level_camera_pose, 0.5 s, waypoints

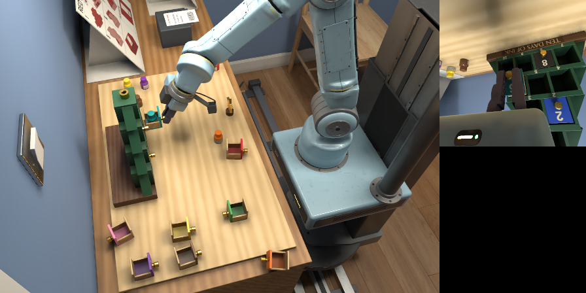R -138 757 676, -46 88 -9, 21 0 -98, 11. Camera 1678, 0 79 61, 100 0 0
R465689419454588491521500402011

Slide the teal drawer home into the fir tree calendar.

R464689418454588490522500402000
